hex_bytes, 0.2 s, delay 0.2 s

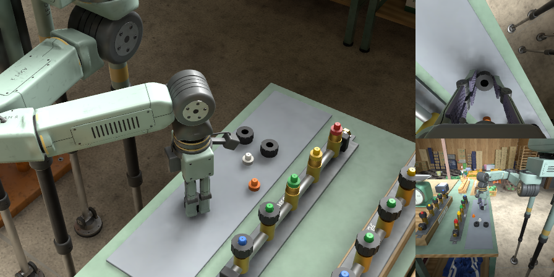R -29 887 767, 0 100 0, -34 0 94, 33. Camera 916, 0 69 72, 100 0 0

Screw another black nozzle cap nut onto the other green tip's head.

7247936E77EA7ED57BC9D
